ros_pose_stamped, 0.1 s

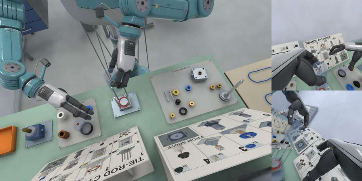R 524 -1 203, 4 47 -88, 44 78 44, 96, tips 15 -12 123, 21 106 124, 4 106 125. L 429 107 260, 24 -51 -82, -91 -42 -1, 41, tips 15 -14 124, 21 -70 125, 4 -69 125. Base. Camera 658 256 669, -42 -15 -90, -14 99 -10
right_pose: {position: {x: 0.5242, y: -0.0013, z: 0.2032}, orientation: {x: -0.226, y: -0.944, z: -0.240, w: 0.035}}
right_gripper: {position: 0.0960}
right_thumb: {thumb_x: 0.0151, thumb_y: -0.0120, thumb_z: 0.1231}
right_index: {index_x: 0.0212, index_y: 0.1057, index_z: 0.1242}
right_middle: {middle_x: 0.0041, middle_y: 0.1062, middle_z: 0.1253}
left_pose: {position: {x: 0.4294, y: 0.1072, z: 0.2602}, orientation: {x: 0.804, y: -0.516, z: 0.251, w: 0.157}}
left_gripper: {position: 0.0409}
left_thumb: {thumb_x: 0.0154, thumb_y: -0.0139, thumb_z: 0.1244}
left_index: {index_x: 0.0209, index_y: -0.0704, index_z: 0.1251}
left_middle: {middle_x: 0.0037, middle_y: -0.0692, middle_z: 0.1252}
base: {forward: 0.0000, left: 0.0000, turn_left: 0.000}

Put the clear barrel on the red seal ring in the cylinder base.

right_pose: {position: {x: 0.5237, y: -0.0011, z: 0.2034}, orientation: {x: -0.226, y: -0.944, z: -0.240, w: 0.035}}
right_thumb: {thumb_x: 0.0150, thumb_y: -0.0119, thumb_z: 0.1231}
right_index: {index_x: 0.0212, index_y: 0.1056, index_z: 0.1243}
right_middle: {middle_x: 0.0040, middle_y: 0.1061, middle_z: 0.1253}
left_pose: {position: {x: 0.4291, y: 0.1061, z: 0.2513}, orientation: {x: 0.802, y: -0.516, z: 0.254, w: 0.162}}
left_gripper: {position: 0.0260}
left_thumb: {thumb_x: 0.0163, thumb_y: -0.0319, thumb_z: 0.1215}
left_index: {index_x: 0.0204, index_y: -0.0589, index_z: 0.1223}
left_middle: {middle_x: 0.0041, middle_y: -0.0621, middle_z: 0.1232}
base: {forward: -0.0001, left: -0.0002, turn_left: 0.000}
